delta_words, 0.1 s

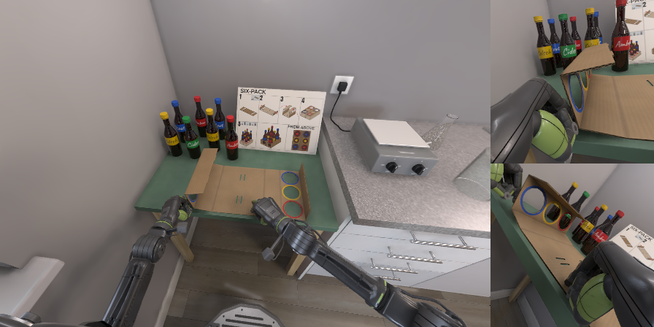R 33 616 360, -34 82 46, -50 -57 66, 0, tips 21 44 80, 17 50 125, 6 43 75, -10 40 66, -22 39 60. L -206 605 380, 40 74 54, 35 42 -84, 0, tips 21 -44 80, 17 -50 125, 6 -43 75, -10 -40 66, -22 -39 60. Base. Head 6 45. Camera 627, 0 70 71, 100 0 0

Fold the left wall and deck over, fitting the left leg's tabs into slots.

R down 14 near 2 tipnear 1 tipright 1t501500500i500501499m500500501r500500500l500500500 L right 12 up 12 tipleft 1t500500500i500502499m500500500r500501500l500500500 B500500500
